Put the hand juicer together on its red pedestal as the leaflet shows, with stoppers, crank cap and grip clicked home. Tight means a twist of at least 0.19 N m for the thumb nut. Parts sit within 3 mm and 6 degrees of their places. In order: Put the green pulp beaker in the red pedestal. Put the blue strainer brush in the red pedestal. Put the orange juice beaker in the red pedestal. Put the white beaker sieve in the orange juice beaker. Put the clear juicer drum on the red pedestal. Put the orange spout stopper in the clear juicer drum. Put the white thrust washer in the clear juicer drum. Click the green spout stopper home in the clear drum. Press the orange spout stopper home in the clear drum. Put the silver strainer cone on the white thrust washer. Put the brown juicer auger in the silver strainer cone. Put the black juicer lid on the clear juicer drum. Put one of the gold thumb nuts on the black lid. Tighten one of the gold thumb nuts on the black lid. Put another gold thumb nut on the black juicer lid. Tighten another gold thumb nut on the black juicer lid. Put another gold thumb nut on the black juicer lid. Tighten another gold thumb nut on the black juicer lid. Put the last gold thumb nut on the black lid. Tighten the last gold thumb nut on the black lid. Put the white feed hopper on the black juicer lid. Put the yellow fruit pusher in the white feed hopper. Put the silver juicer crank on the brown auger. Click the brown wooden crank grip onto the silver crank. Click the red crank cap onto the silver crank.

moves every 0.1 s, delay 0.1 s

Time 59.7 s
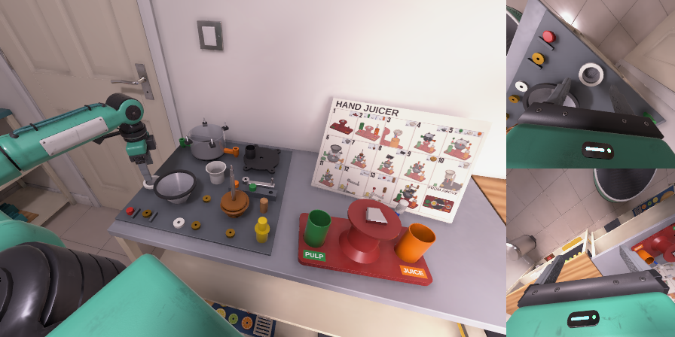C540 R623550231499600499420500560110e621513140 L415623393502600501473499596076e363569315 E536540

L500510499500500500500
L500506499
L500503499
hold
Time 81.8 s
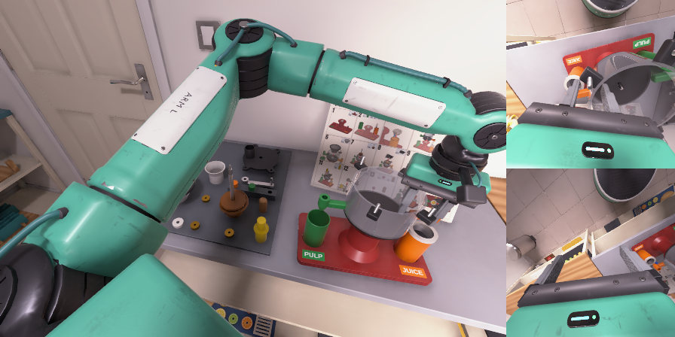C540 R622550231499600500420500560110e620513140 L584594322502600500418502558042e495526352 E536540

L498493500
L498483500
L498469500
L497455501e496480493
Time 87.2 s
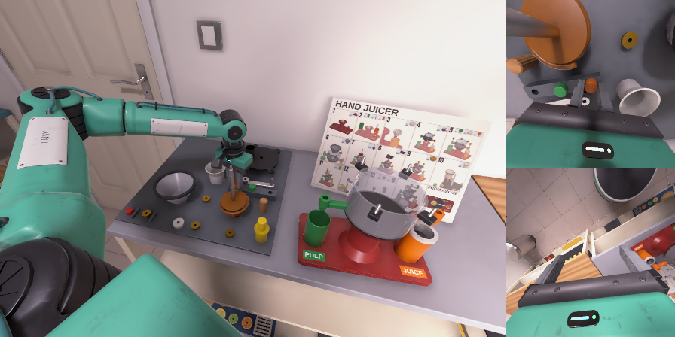C540 R623550231499600499420500560110e621513140 L487631387501600500417501556023e401554355 E536540

L499497499e500497500
L500489499e501494500
L500480499
L499471499500499500500
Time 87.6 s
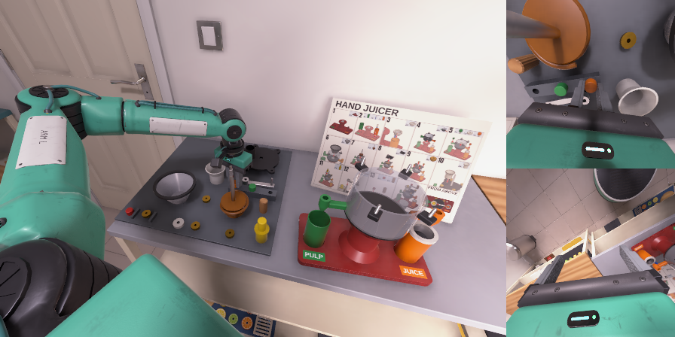C540 R623550231499600499420500560110e621513140 L487629386502600500417501556022e400552355 E536540

L499463499500498500500
L499453499500497500500
L501444499500497500500e500485498
L508442495500496501500e506480501
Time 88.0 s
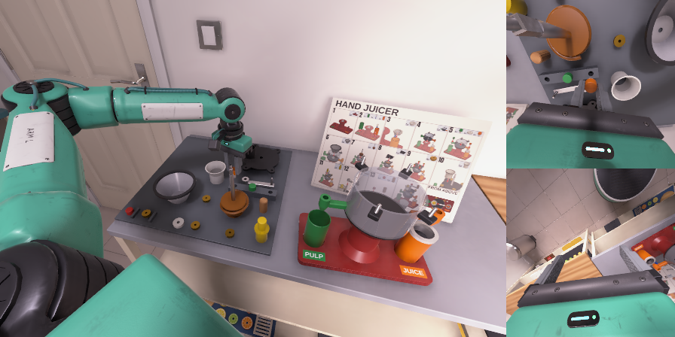C540 R623550231499600499420500560110e621513140 L486610386502600500416502553022e398547353 E536540

L518446489500496501500e516479506
L532456483500496500500e527479511
L543468478500496500500e535478514
L549478474500496500500e542478515
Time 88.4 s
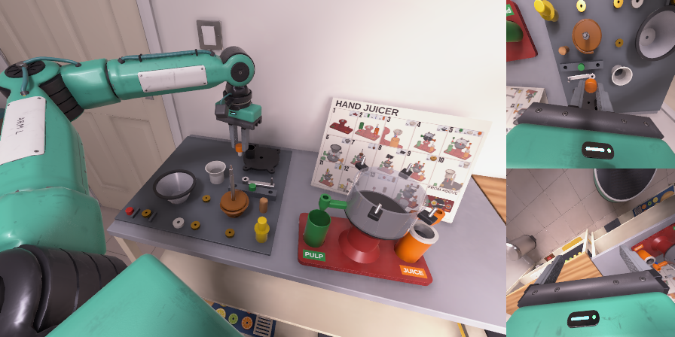C540 R623550231499600499420500560110e621512140 L497588381502600500412501548022e408538357 E536540

L551483473500496500500e545478513
L552486473500495500500
L552486473500495499500
L552486473500496499500e550482506
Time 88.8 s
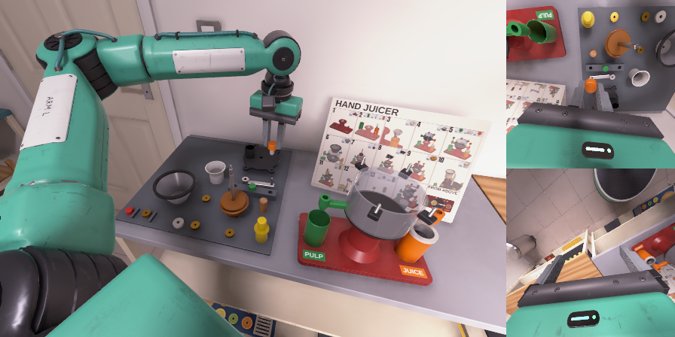C540 R623550231499600499420500560110e621513140 L517582370501600500410500543022e423531361 E536540

L552486473500496499500e552482503
L552486473500496499500e553483500
L552486472500496499500e554485497
L552486473500496499500e554488494
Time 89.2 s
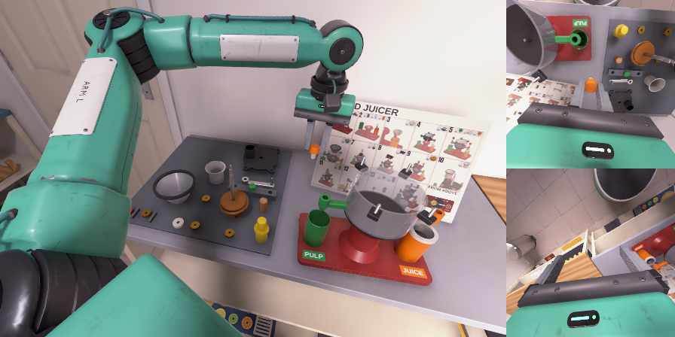C540 R623550231499600499420500560110e621513140 L540576358501600500407501537022e446523362 E536540

L551486473500496500500e555488490
L551486473500496500500e554489487
L552486473500496499500e554491484
L552486473500496499500e554492480
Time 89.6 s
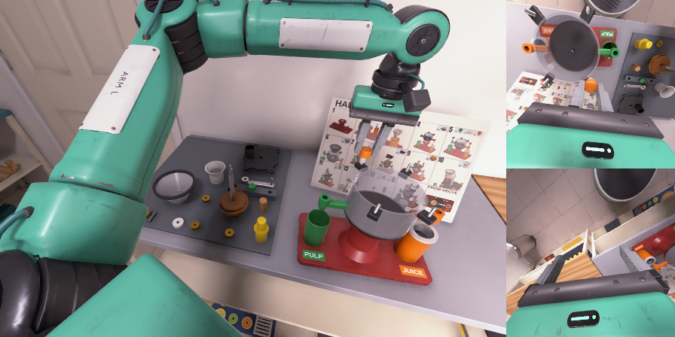C540 R623550231499600499420500560110e620513140 L566569344500600499405501530022e476516355 E536540

L552487473500496499500e553494477
L551493473500496499500e552499475
L549503474501496499500e551506475
L538522480501496499500e540514483
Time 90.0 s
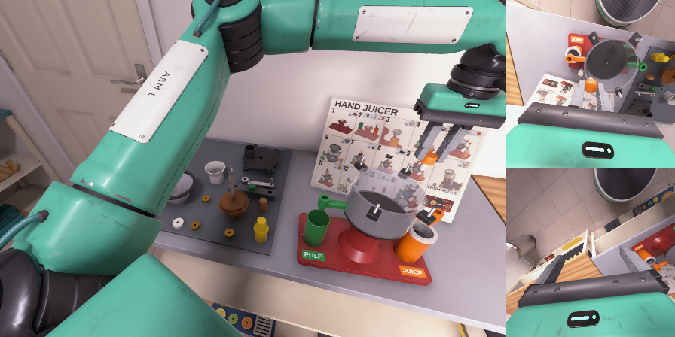C540 R622550231499600500420500560110e620513140 L590566331501600499403501524022e499515344 E536540

L526538487500496499500e528520492
L512539495e516519499
L502531500500499499500
L498521500
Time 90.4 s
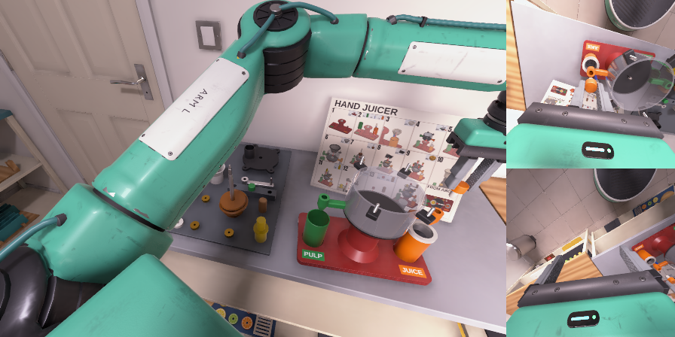C540 R622550231499600500420500560110e620512140 L600579326501600499402501520022e506521342 E536540

L498514500
L498508499
L498505500
hold
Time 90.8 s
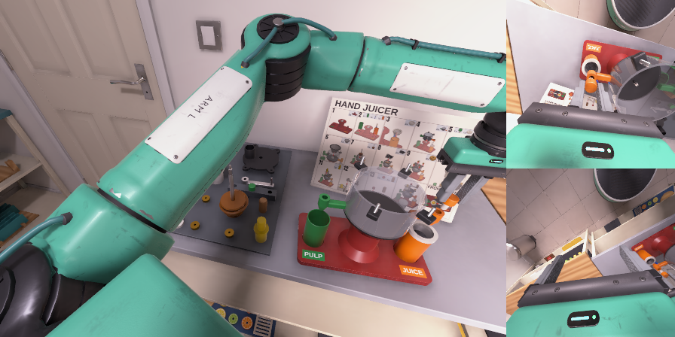C540 R622550231499600500420500560110e620513140 L600586326502600499402502519022e507524343 E536540

hold
hold
hold
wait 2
L497499500
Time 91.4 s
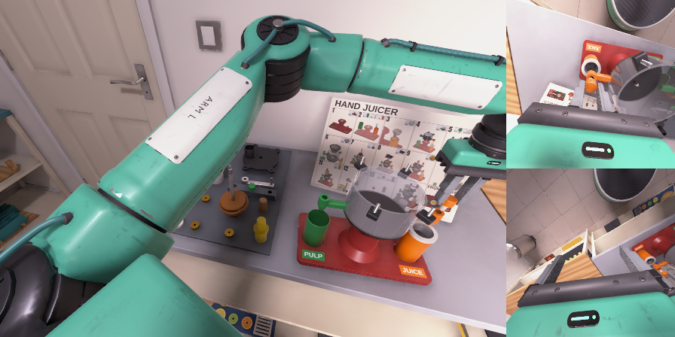C540 R622550231499600500420500560110e620512140 L600587326501600499402502519022e507524344 E536540

hold
hold
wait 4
L499502500
L499505501
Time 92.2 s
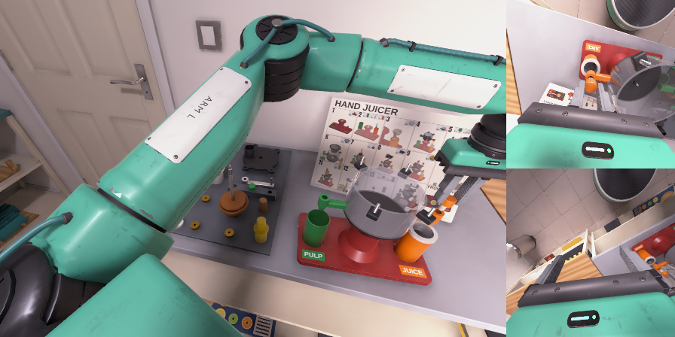C540 R622550231499600500420500560110e620512140 L599587326501600499402502519022e507524344 E536540

L499507501
L498507501
L498508500
L499508499
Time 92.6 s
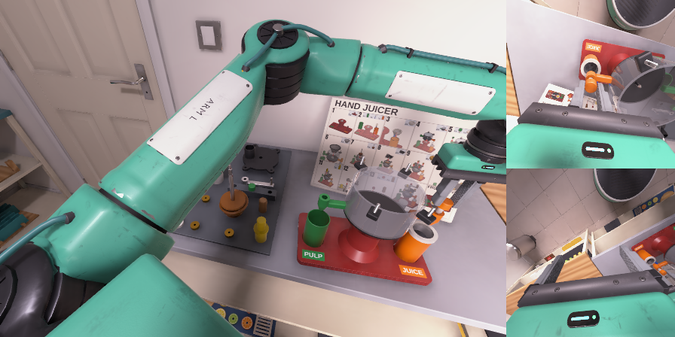C540 R622550231499600500420500560110e620512140 L599590327501600499402501519022e507526344 E536540

L499508499
L498506500
L498502500
hold
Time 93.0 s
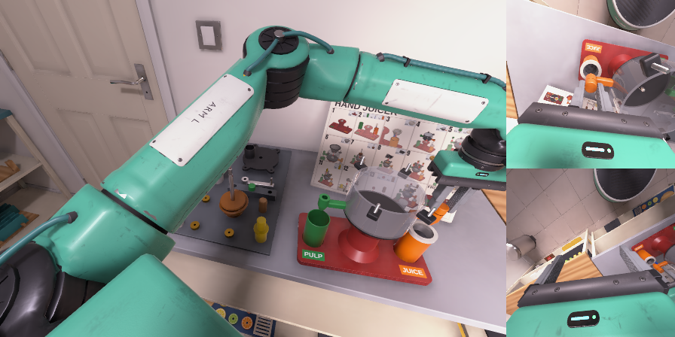C540 R622550231499600500420500560110e620512140 L600594327501600499402502519022e507528345 E536540

hold
L499500500500500500527
hold
hold
hold
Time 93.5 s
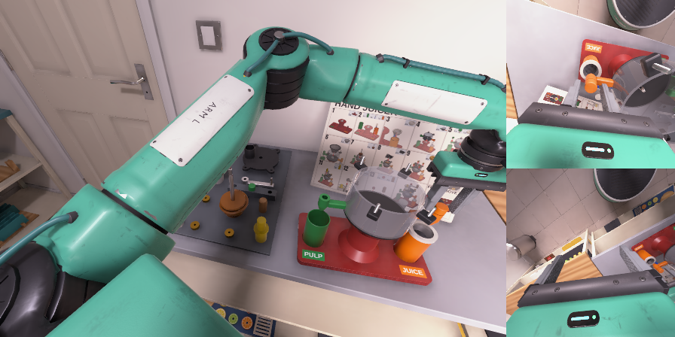C540 R622550231499600500420500560110e620513140 L600594327501600499402501519049e507528345 E536540

L498492499
L498482499e499490496
L495469501500498500500e496484496
L491457501500496500500e492480496
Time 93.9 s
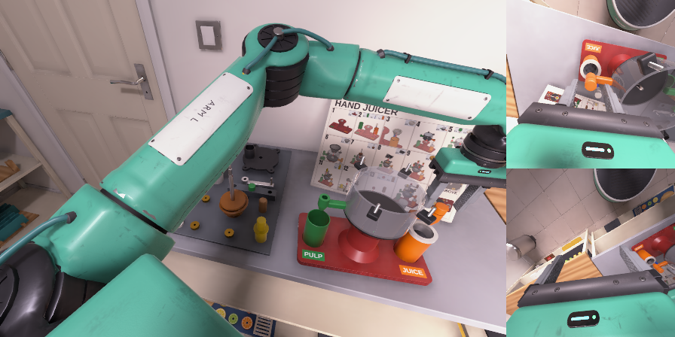C540 R622550231499600500420500560110e620512140 L599589326501600499402501519049e506524344 E536540

L481452503500495499500e483476500
L466457505500495500500e469477507
L453469508500494500500e459481514
L445487509500494500500e451488518
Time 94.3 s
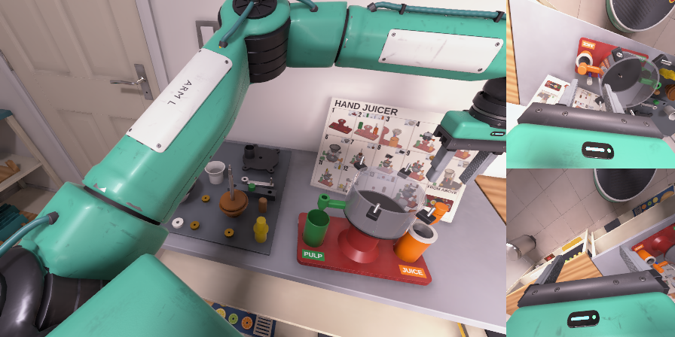C540 R622550231499600500420500560110e620512140 L591572328502600500401502512049e497516346 E536540

L440502509500494500500e447495520
L439511509499494501500e446501519
L441514509499494501500e447504516
L441516508500494501500e447507513
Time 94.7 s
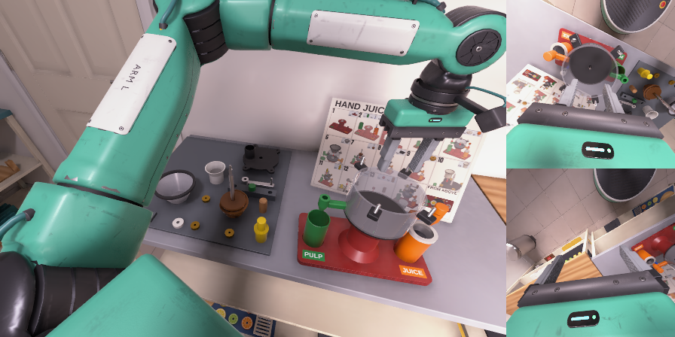C540 R622550231499600500420500560110e620513140 L567570332502600500400502503049e474512354 E536540

L441516508500495500500e446509511
L440515508500495500500e444511508
L440516509500494501500e443513505
L440516508499494501500e443516501
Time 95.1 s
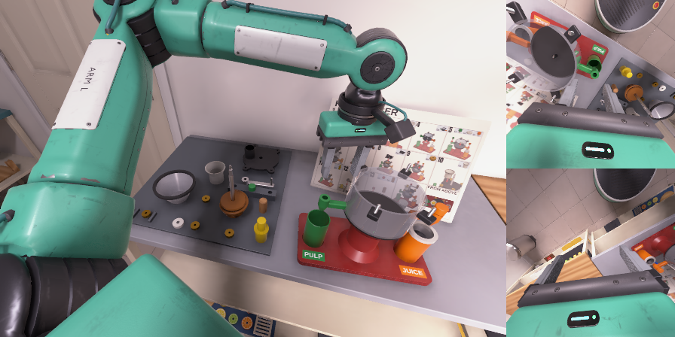C540 R623550231499600500420500560110e621513140 L541577337503600500400503495049e449515359 E536540

L441516508499494501500e442519498
L440516508500494501500e441521494
L441515508500494501500
L441515508500495500500
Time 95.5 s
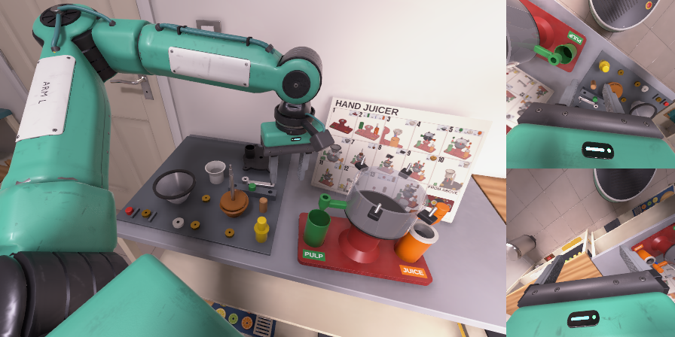C540 R623550231499600500420500560110e621513140 L513585342502600500401502484049e416526357 E536540

L442516508500495500500
L441516508500494501500
L441515508500494501500
L442515508500494501500
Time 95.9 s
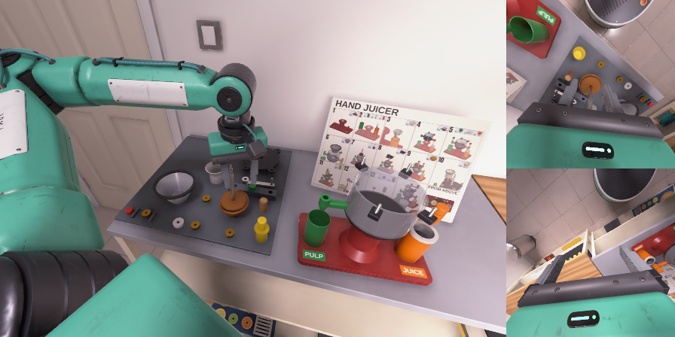C540 R623550231499600500420500560110e621513140 L490591346503600500403503477049e396539350 E536540

L443517508500494501500
L443519508500494501500
L446525508500494501500
L452534507500495501500e472541455
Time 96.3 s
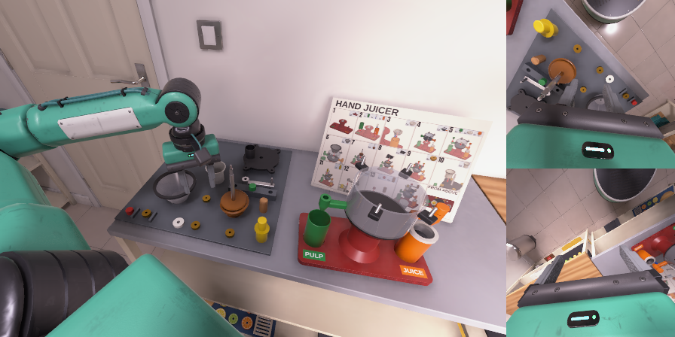C540 R623550231499600500420500560110e621513140 L462600350503600500406503467049e370564327 E536540

L462542505500495501500e479534460
L474547504500495501500e486515471
L483545502501495501500
L491536501501496501500
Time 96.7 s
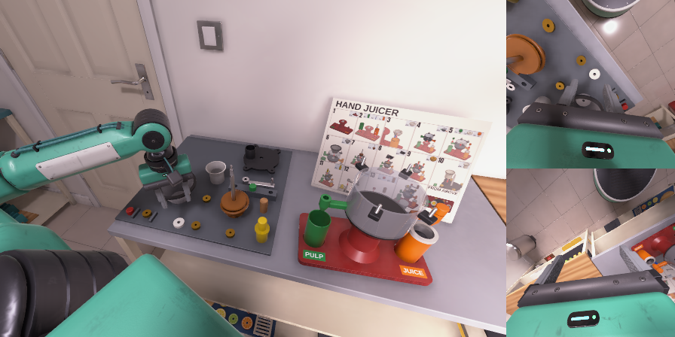C540 R623550231499600500420500560110e621513141 L448620353502600500409502459049e362573313 E536540

L497525500
L499517500
L499510499
L500505499
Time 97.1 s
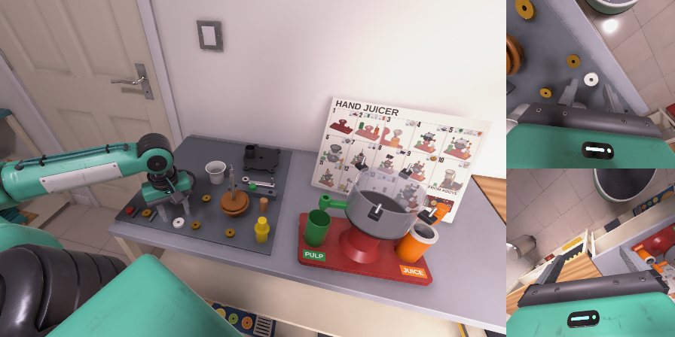C540 R623550231499600499420500560110e621512140 L446630354501600501410501457049e362572313 E536540

L500503499
hold
hold
hold
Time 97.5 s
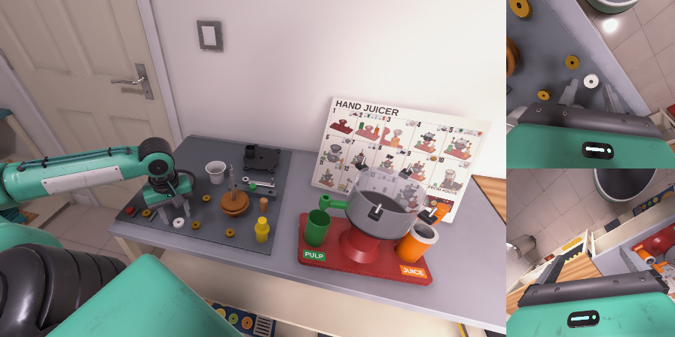C540 R623550231499600499420500560110e621512141 L446632354501600501410502457049e362572313 E536540

hold
hold
L501499499
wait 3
L499507499
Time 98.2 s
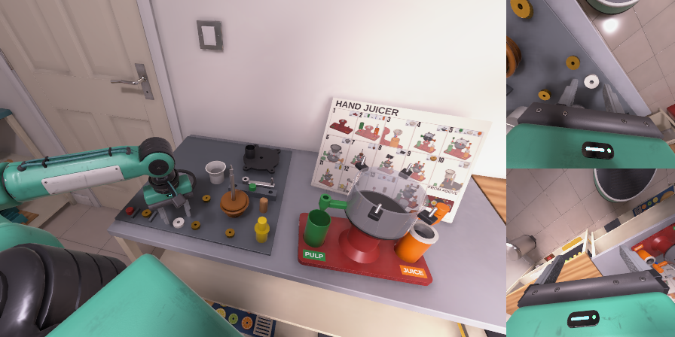C540 R623550231499600499420500560110e621512140 L447632354501600501410502457049e362572313 E536540

L498513500e500493502
L499512500e501491504
L500509499e501492504
L500506499
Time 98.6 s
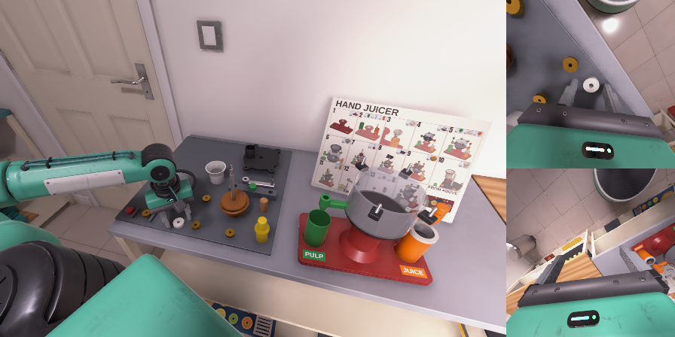C540 R623550231499600499420500560110e621512140 L446637354501600501410501457049e362569314 E536540

L499503500
L499502499
L500500499
hold
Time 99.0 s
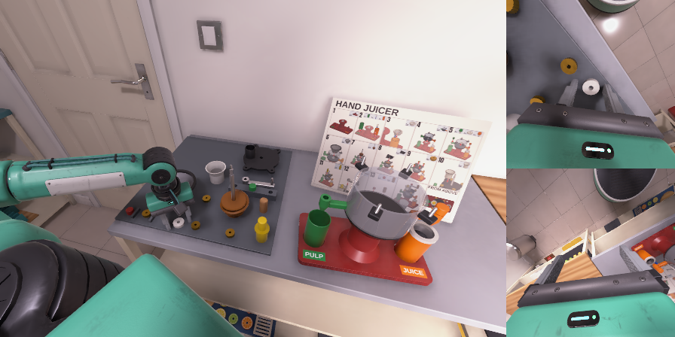C540 R623550231499600499420500560110e621512140 L446638354501600501410502457049e362568314 E536540

hold
L499499499500500500472
hold
hold
hold
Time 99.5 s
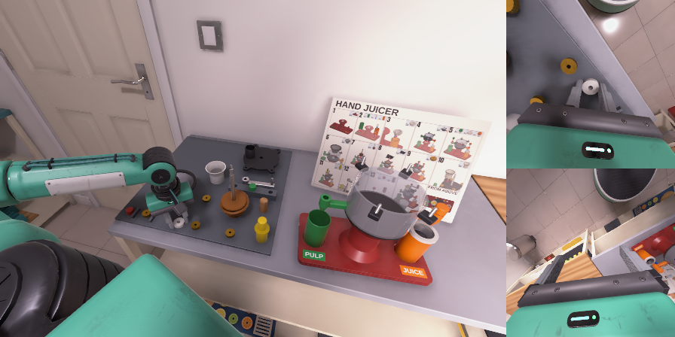C540 R623550231499600499420500560110e621512140 L446638354501600501410501457031e362568314 E536540

L500498500
L500489500
L500477499
L499464499500502500500
L502453498500504500500e502504501
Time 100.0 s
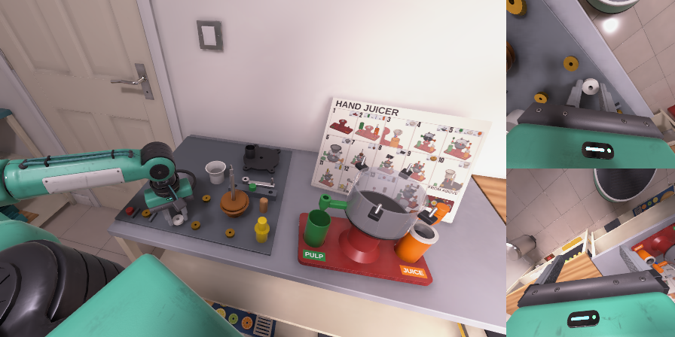C540 R623550231499600499420500560110e621512140 L446633354501600501410502457031e362569313 E536540

L514451497500505500500e507499515
L528453496500505500500e517487533
L542463493499505501500e526476547
L552474491499505500500
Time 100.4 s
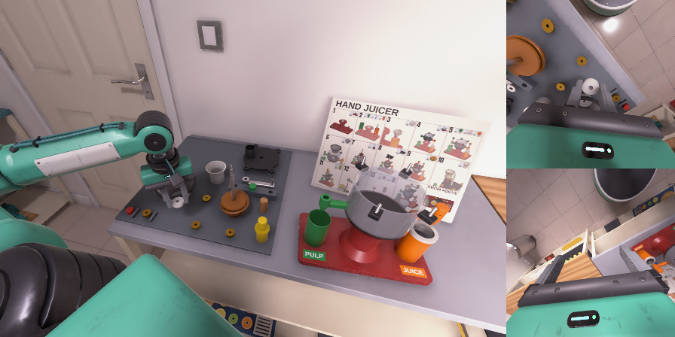C540 R623550231499600499420500560110e621512141 L453613353502600501407502463031e365567320 E536540

L556478491500505500500
L555479490500505500500
L556479490500505499500
L556480491500505499500
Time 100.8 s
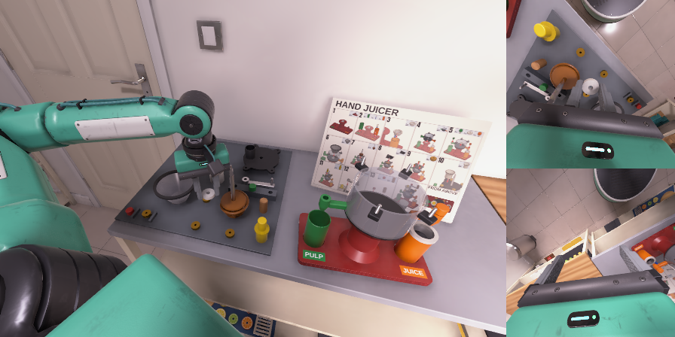C540 R623550231499600499420500560110e621513140 L479601348501600500404501471031e389549347 E536540

L556480491500505499500e557466533
L556479491500505499500e558466527
L556479491500505499500e560470522
L556479490500505499500e561473517
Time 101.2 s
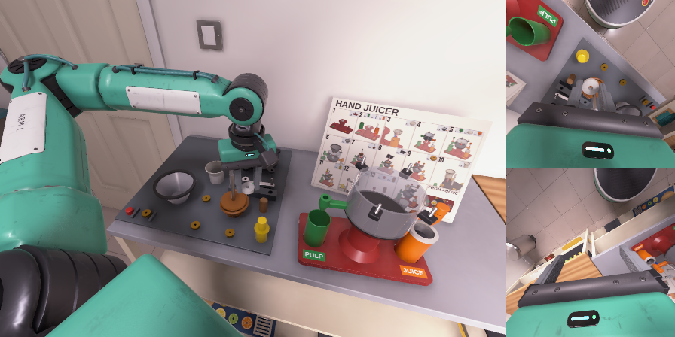C540 R623550231499600499420500560110e621513140 L504592343501600500402501479031e415535359 E536540

L555480491500505499500
L555479491500505499500
L554480491500505500500
L555480491501505500500
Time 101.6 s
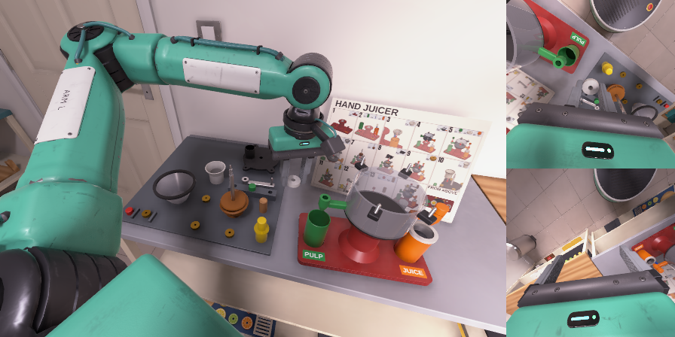C540 R623550231499600499420500560110e621513140 L526584339501600500401501485031e434527362 E536540

L556480491501505499500e557484496
L555481491500505499500e555485492
L555486491500505499500
L554496492500505499500
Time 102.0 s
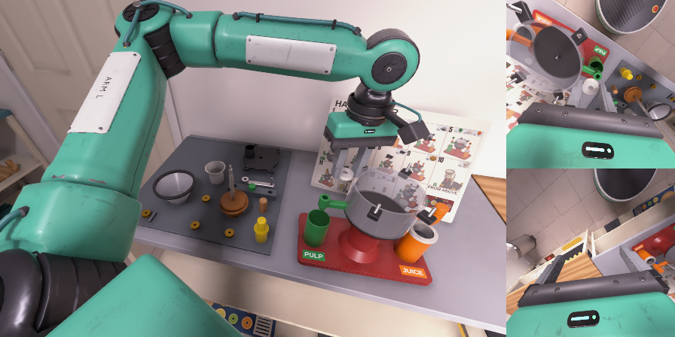C540 R623550231499600499420500560110e620513140 L550576335501600500400501493031e460520360 E536540

L542517494500505499500
L527535496500505499500
L513538499e517517502
L502531501501501499500e507511502
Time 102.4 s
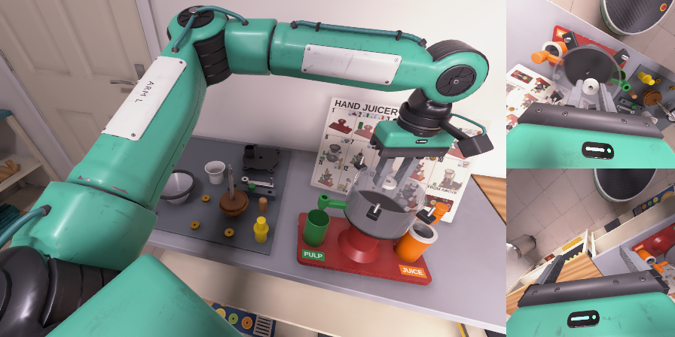C540 R623550231499600500420500560110e620513140 L570582332501600499400501501031e479524358 E536540

L498521500
L498513499
L499508500
L499505500
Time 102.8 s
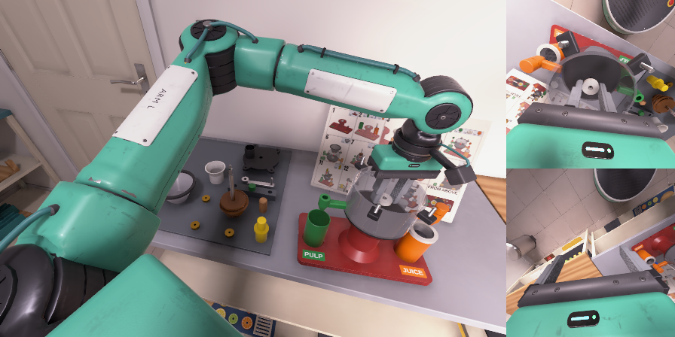C540 R622550231499600500420500560110e620513140 L571592331501600500400501502031e481528359 E536540

L498502500
hold
hold
hold
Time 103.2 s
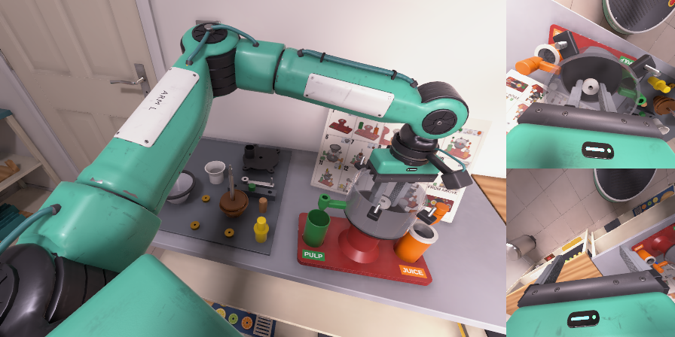C540 R623550231499600500420500560110e620513140 L571594331501600500400501502031e481528359 E536540

hold
hold
L498499500
hold
L498499501
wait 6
L498502499499501500500
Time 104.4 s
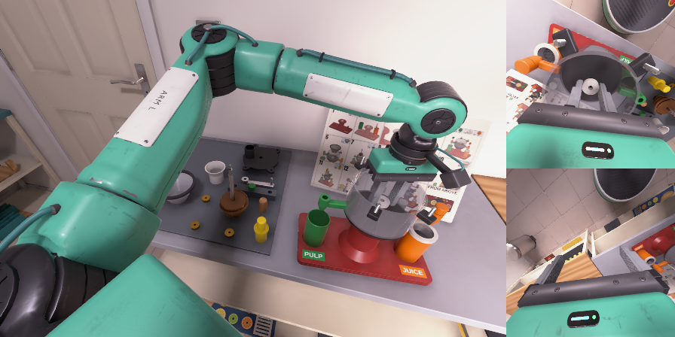C540 R623550231499600500420500560110e620513140 L571594332501600500400501502031e481529359 E536540

L498505499
L498507499
L498507500
L499509500
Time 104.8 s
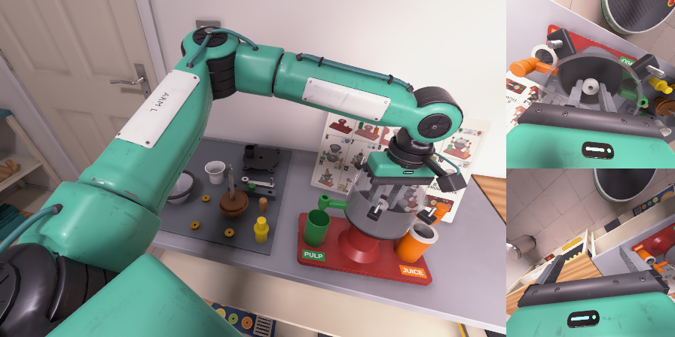C540 R623550231499600500420500560110e620513140 L571597332501600499400501503031e481530360 E536540

L499511499
L499511499
L498508500
hold
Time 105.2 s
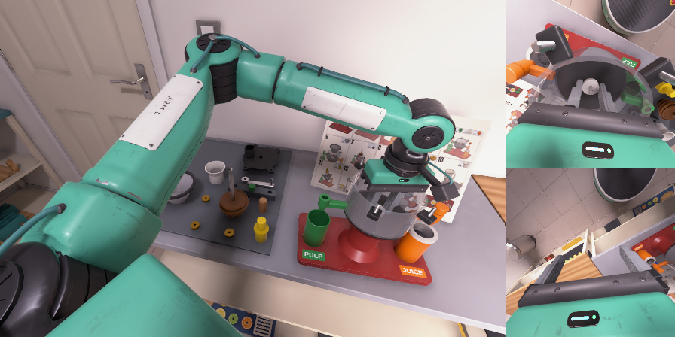C540 R623550231499600500420500560110e620513140 L571601332501600499400501503031e482532360 E536540

L498500499
L499500499
hold
L499500500500500500514
hold
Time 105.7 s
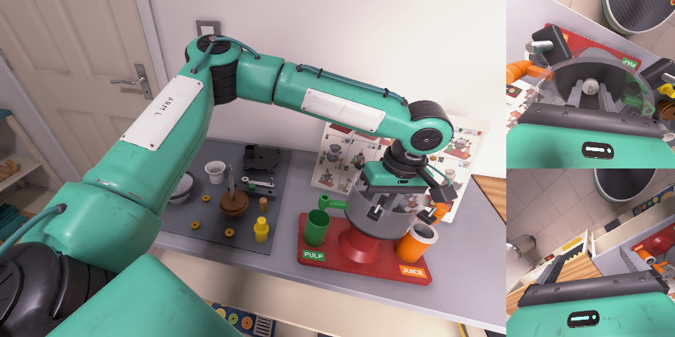C540 R623550231499600500420500560110e620513140 L571602332501600499400501503031e482533360 E536540

hold
hold
L498497499
L498489499
L498477500e498488497
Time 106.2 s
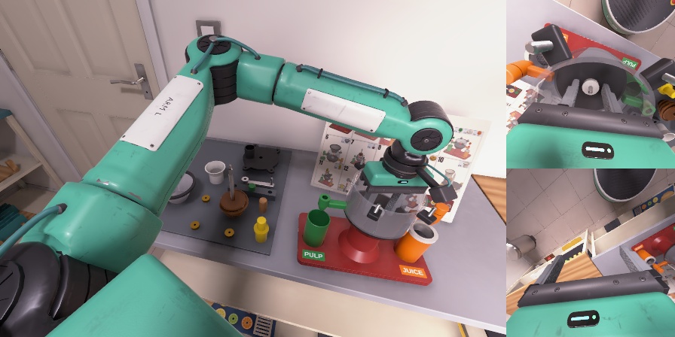C540 R623550231499600500420500560110e620513140 L570601331501600499400501503045e482532360 E536540

L497463502e495480495
L494453503
L485450509500501500500
L475455517
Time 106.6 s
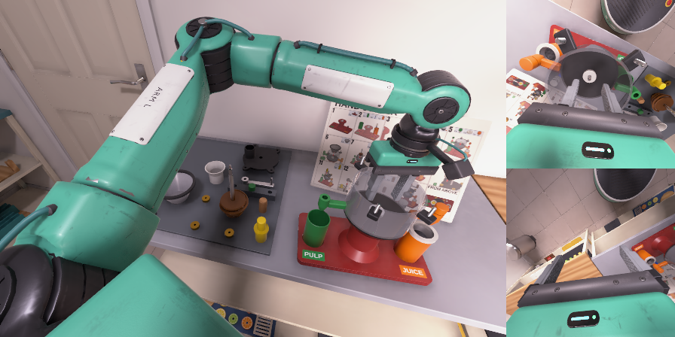C540 R622550231499600500420500560110e620513140 L569587332501600500400501503045e479525359 E536540

L463474525
L455493531500501500500e454503509
L452510532e452509509
L454519530
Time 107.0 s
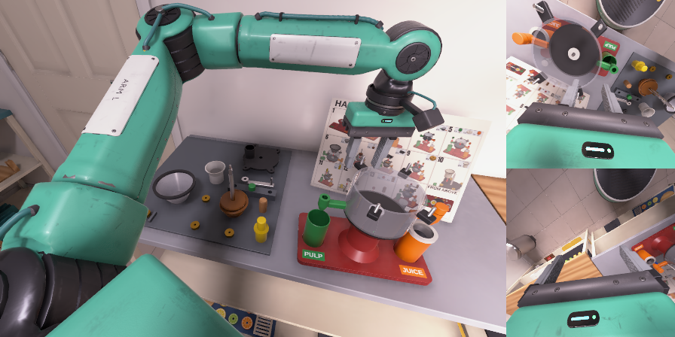C540 R622550231499600500420500560110e620513140 L555575343502600500400502504045e462523361 E536540

L455523530
L455524530500501501500
L455524530e457519501
L455525530500501500500e457518498
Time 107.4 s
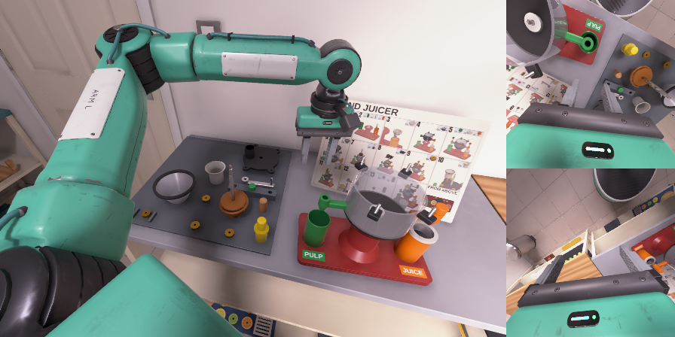C540 R623550231499600500420500560110e621513140 L533586359501600500400501505045e436533364 E536540

L455524529e460519496
L456525529e461519494
L457526529500501500500e463517492
L459529527
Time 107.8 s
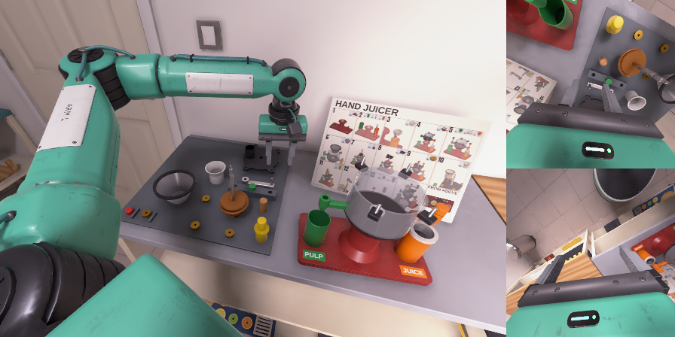C540 R623550231499600500420500560110e621513140 L516596371502600500400502506045e422539363 E536540

L468536521
L477540515
L487536509501501500500
L494528503501501500500
